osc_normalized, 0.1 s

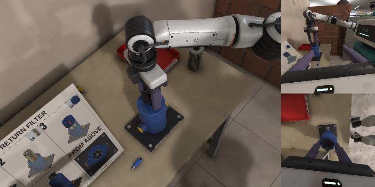R 578 -132 1031, 0 0 -100, -92 38 0, 62. L 445 182 1128, -7 -98 -20, -99 5 11, 128. Camera 305 171 1695, 38 -38 -84, -81 -57 -12

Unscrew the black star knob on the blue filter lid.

[0.000, 0.000, 0.000, 0.000, 0.000, -0.004, 0.65, 0.000, 0.000, 0.000, 0.000, 0.000, 0.000, -1.00]
